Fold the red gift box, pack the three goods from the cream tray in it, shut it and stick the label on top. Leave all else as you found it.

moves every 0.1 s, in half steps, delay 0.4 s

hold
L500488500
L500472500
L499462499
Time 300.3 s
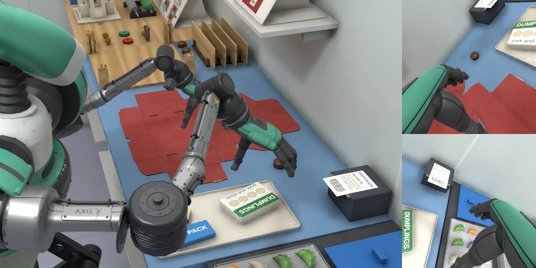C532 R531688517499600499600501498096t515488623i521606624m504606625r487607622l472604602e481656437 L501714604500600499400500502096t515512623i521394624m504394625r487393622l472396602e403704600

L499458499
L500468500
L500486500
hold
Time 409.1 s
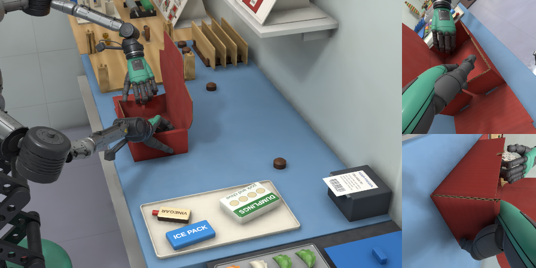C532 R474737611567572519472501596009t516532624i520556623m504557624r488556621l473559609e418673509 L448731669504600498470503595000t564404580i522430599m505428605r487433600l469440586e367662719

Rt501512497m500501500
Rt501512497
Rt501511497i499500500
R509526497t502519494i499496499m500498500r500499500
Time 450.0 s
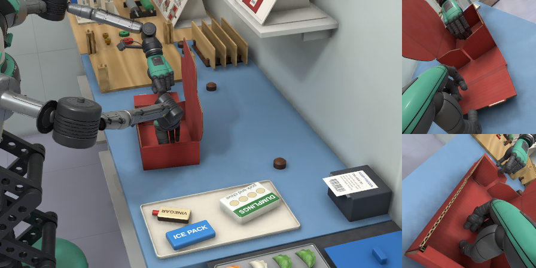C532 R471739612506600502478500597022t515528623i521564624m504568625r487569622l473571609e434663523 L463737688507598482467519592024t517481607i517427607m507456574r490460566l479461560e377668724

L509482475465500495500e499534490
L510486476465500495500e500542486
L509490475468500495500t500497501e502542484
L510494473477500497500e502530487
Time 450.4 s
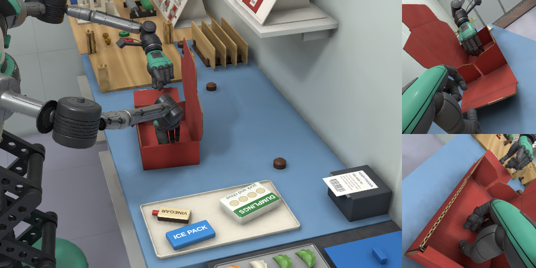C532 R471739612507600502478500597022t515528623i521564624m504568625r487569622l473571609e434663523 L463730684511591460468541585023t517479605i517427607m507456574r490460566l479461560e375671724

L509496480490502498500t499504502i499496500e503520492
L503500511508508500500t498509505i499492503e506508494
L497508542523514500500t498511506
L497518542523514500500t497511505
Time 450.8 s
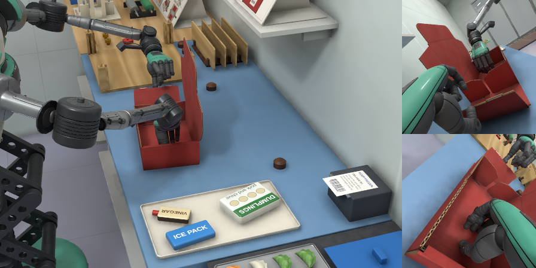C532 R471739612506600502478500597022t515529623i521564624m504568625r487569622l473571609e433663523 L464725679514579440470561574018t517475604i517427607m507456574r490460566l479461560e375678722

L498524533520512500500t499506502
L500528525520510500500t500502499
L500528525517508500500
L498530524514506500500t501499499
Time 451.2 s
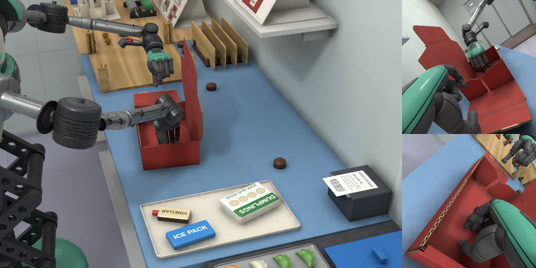C532 R471739611506600502478500597022t515529623i521564624m504568625r487569622l473571609e433662523 L463725684511584446476555580031t515484610i516420610m507456574r490460566l479461560e376679721

L500530523510506502500
hold
L504508504
L504504501
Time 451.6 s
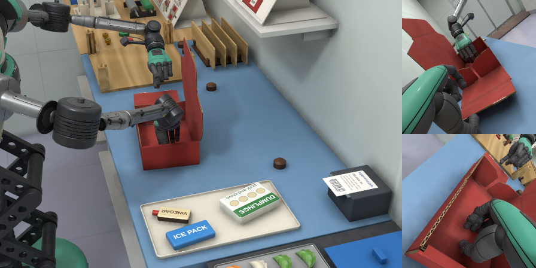C532 R471739612506600502478500597022t515529623i521564624m504568625r487569622l473571609e433663523 L461731690508590457482544588035t515488610i516420610m507456574r490460566l479461560e379678720

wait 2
Lt500502504i500497506m499500505r500500501
Lt503508510i501488512m499495523r500503513l501502506
Lt501517514i503479513m498472544r498486542l500498528
Lt498520510i504480508m497449545r496452554l496473546
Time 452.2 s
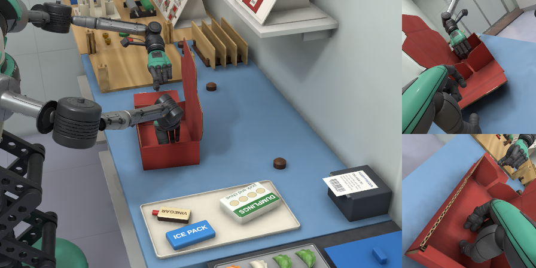C532 R471739612506600502478500597022t515529623i521564624m504568625r487569622l473571609e433662523 L461734692507591460483541590034t516487610i516420610m507456574r490460566l479461560e380679719

Lt500516504i505490503m497445527r497439541l491439537
Lt499508500m501461508r499451515l492438515
Lt500504499i502499500m501482499l496464498
Lr501487498l501488495
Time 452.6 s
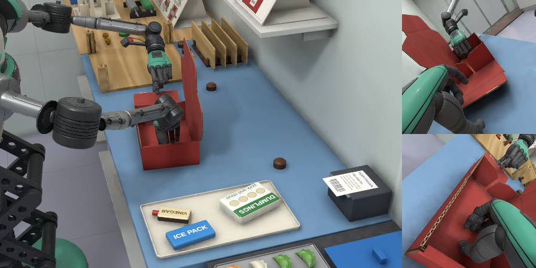C532 R471739612506600502478500597022t515529623i521564624m504568625r487569622l473571609e433662523 L461734692507591460483541590062t517499622i517401624m503444609r489458595l480463578e380679719

Ll501494497
Lt499497501i500504501m500503500r500501499l501500500
L504506499493500498500t499492501i500510501m500509500r500510499l500506503
L504508496485500496500t500489501i500512501m500512500r500511500l500509505
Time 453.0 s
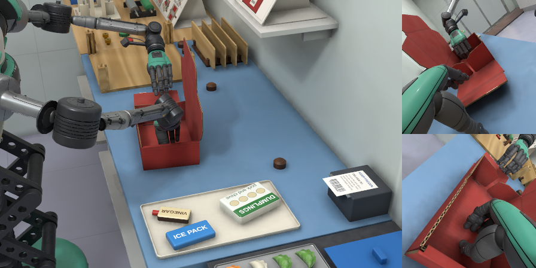C532 R471739612506600502478500597022t515529623i521564624m504568625r487569622l473571609e433662523 L461734692507591460483541590096t516511623i521396625m504395626r487401623l471401605e380679719

L504510496480500497500t500488501i500511500m500512500r500511500l500511504
L504510493483500500500t500489500i500511500m500512500r500512500l500511503
L506512486490500501500t500488500i500511500m500512500r500511500
L507512479t500489500i500509500m500510500r500505500l500506500
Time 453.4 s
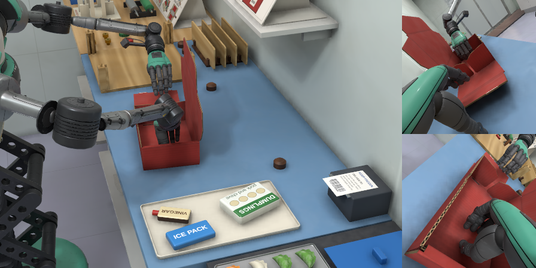C532 R471739612506600502478500597022t515529623i521564624m504568625r487569622l473571609e433662523 L461734692508590456484544588091t515507624i521402626m504400625r488402622l473403606e380679719

L509508475t500496500i500504500m500505500r500505500
L509502477t500497500i500502500m500503500
L509494480i500502500m500501500
L509488480500500500500t500492499i500505499m500502499
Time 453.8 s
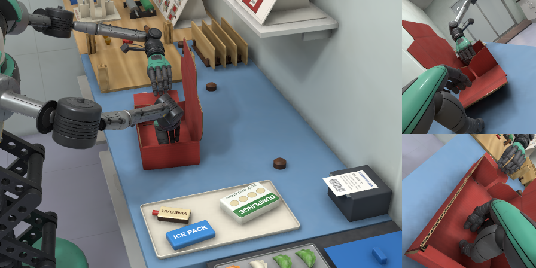C532 R471739612506600502478500597022t515529623i521564624m504568625r487569622l473571609e433663523 L461735689509585448484553584061t515492625i521416626m504415625r488416622l472415610e381682717

L509482477503500500500t500499500i500501500m500501500
L509476475507500502500i500499500
L509470469507500502500e494480514
L512468463504500501500e497480511
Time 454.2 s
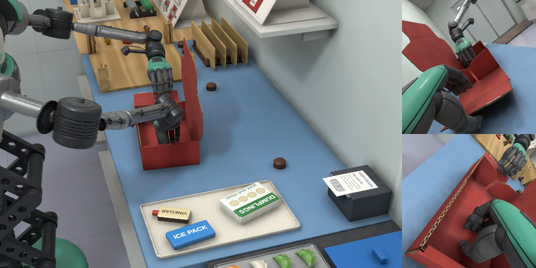C532 R471739612506600502478500597022t515529623i521564624m504568625r487569622l473571609e433662523 L462734684509585448484553583053t515488625i521420626m504419625r488419622l472417609e381683717

L515470455507500502500
L515472449511500503500
L515476444511500503500
L515478441508500503500t500496500
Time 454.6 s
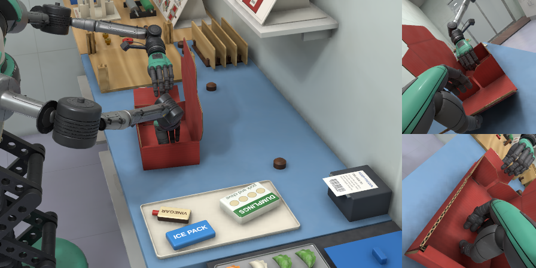C532 R471739612506600502478500597022t515529623i521564624m504568625r487569622l473571609e433662523 L463728678509587452484549586053t515488625i521420626m504420625r488419622l472417609e379680719

L515480441504500501500t500495500
L516480442t501494500
L516482445t501493500e517494492
L516482445t501493499e519492490
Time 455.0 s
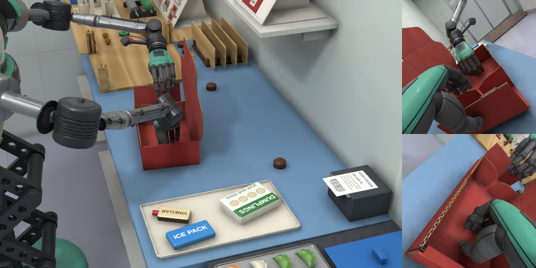C532 R471739612506600502478500597022t515529623i521564624m504568625r487569622l473571609e434663523 L465721668507591459484542589056t515491625i521420626m504420625r488419622l472417609e380677720

L515490449t501493499
L512496466
L504500518t500496500
L496502573t500498500
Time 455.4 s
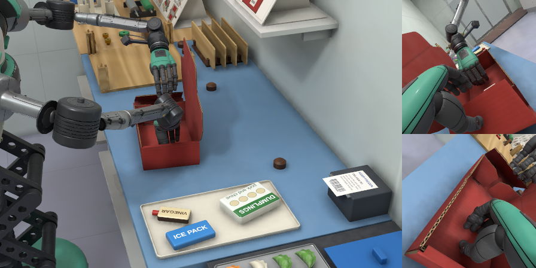C532 R471739612506600502478500597022t515529623i521564624m504568625r487569622l473571609e434663523 L467716656507591460483540590054t515489625i521420626m504420625r488419622l472417609e383676718

L493504599
L492502600t499501501e477488519
L493496599501500501500t499502501e481482518
L493488596504500501500t500503501e484482515
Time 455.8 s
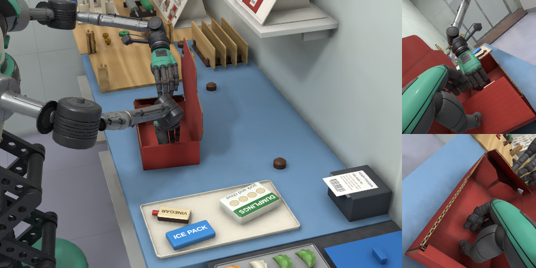C532 R471739611506600502478499597022t515529623i521565624m504568625r487569622l473571609e433662523 L468714654507591460484540590048t516483624i521420626m504420625r488419622l472417609e385675717

L492476592508500503500t500503500e487478513
L490474590513500504500e490474513
L490490588518500505500
L490512585523500506500
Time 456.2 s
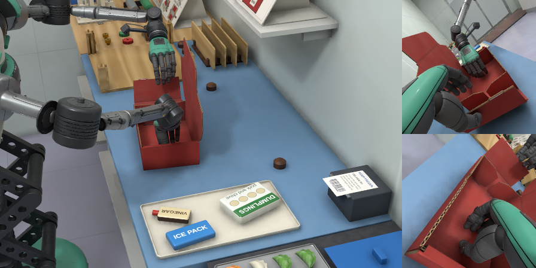C532 R471739612506600502478500597022t515529623i521564624m504568625r487569622l473571609e433663523 L465713676507592461483540590050t515484625i521420626m504420625r488419622l472417609e380673721

L495522569520500506500
L498522549515500504500
L501516524
hold
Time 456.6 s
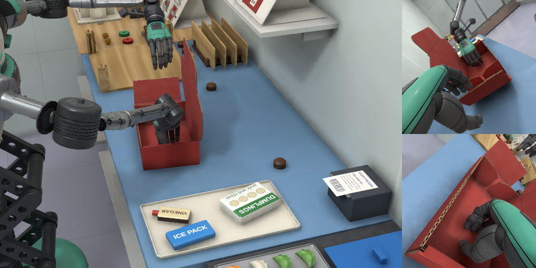C532 R471739612506600502478500597022t515529623i521564624m504568625r487569622l473571609e434663523 L461710695506595471483530594052t515487625i521420626m504420625r488419622l472417609e377668724

L504504501
hold
L506506500
L507522493504500501500
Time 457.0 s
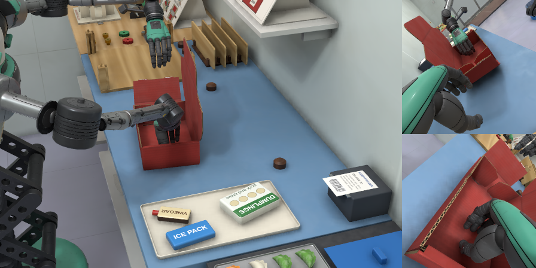C532 R471739612506600502478500597022t515529623i521564624m504568625r487569622l473571609e434663523 L460713704504598479482521596052t515487625i521420626m504420625r488419622l472417609e377667724

L509540486507500502500
L509554475507500502500
L512558466507500502500
L515546452494500500500e509516492
L518530441480500497500e509518489
L516520437476500495500
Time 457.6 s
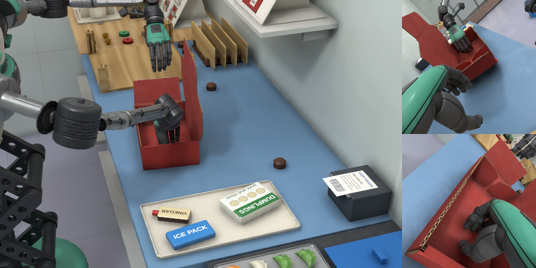C532 R471739612506600502478500597022t515529623i521564624m504568625r487569622l473571609e434663523 L460717703503598482482518597052t515487625i521420626m504420625r488419622l472417609e377668724

L515512435476500495500
L515506438476500495500
L516498445477500497500
L515492449477500497500m500499500
